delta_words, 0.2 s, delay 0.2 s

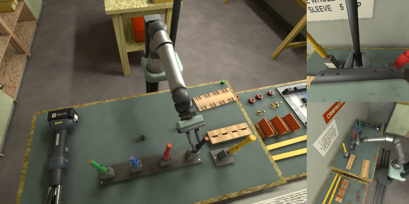R 192 671 196, 30 40 -87, -95 0 -33, 23. Base. Camera 1938, 1 85 53, 100 -1 0

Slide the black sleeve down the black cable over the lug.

R down 2 tipaway 1 open 18 B500500500
